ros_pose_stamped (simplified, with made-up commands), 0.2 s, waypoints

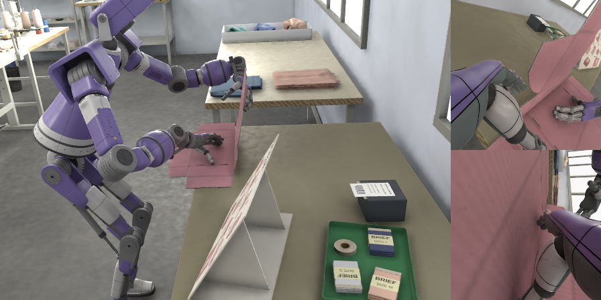R 463 -24 798, 77 -4 -64, 8 100 3, 96, tips 10 -37 105, 16 131 106, 4 131 108, -13 131 104. L 520 240 926, -53 -68 -50, -84 52 17, 89, tips 15 5 124, 21 -99 125, 4 -98 126, -12 -99 122. Base. Camera 627 -1618 1579, -8 90 -43, 100 6 -5
right_pose: {position: {x: 0.4634, y: -0.0238, z: 0.7981}, orientation: {x: 0.043, y: 0.903, z: -0.002, w: 0.427}}
right_gripper: {position: 0.0960}
right_thumb: {thumb_x: 0.0098, thumb_y: -0.0365, thumb_z: 0.1049}
right_index: {index_x: 0.0164, index_y: 0.1310, index_z: 0.1055}
right_middle: {middle_x: 0.0038, middle_y: 0.1307, middle_z: 0.1084}
right_ring: {ring_x: -0.0126, ring_y: 0.1311, ring_z: 0.1042}
left_pose: {position: {x: 0.5199, y: 0.2398, z: 0.9258}, orientation: {x: 0.457, y: -0.737, z: 0.173, w: 0.467}}
left_gripper: {position: 0.0887}
left_thumb: {thumb_x: 0.0149, thumb_y: 0.0050, thumb_z: 0.1243}
left_index: {index_x: 0.0208, index_y: -0.0989, index_z: 0.1250}
left_middle: {middle_x: 0.0042, middle_y: -0.0984, middle_z: 0.1255}
left_ring: {ring_x: -0.0124, ring_y: -0.0987, ring_z: 0.1217}
base: {forward: 0.0000, left: 0.0000, turn_left: 0.000}

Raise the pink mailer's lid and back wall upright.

right_pose: {position: {x: 0.4663, y: -0.0289, z: 0.7841}, orientation: {x: 0.046, y: 0.905, z: -0.017, w: 0.422}}
right_thumb: {thumb_x: 0.0208, thumb_y: -0.0355, thumb_z: 0.1059}
right_index: {index_x: 0.0265, index_y: 0.1200, index_z: 0.1125}
right_middle: {middle_x: 0.0043, middle_y: 0.1306, middle_z: 0.1084}
left_pose: {position: {x: 0.5347, y: 0.2538, z: 0.9076}, orientation: {x: 0.486, y: -0.722, z: 0.208, w: 0.447}}
left_thumb: {thumb_x: 0.0150, thumb_y: 0.0052, thumb_z: 0.1243}
left_index: {index_x: 0.0208, index_y: -0.0991, index_z: 0.1252}
left_middle: {middle_x: 0.0041, middle_y: -0.0987, middle_z: 0.1247}
left_ring: {ring_x: -0.0124, ring_y: -0.0989, ring_z: 0.1217}
base: {forward: 0.0000, left: -0.0002, turn_left: 0.000}
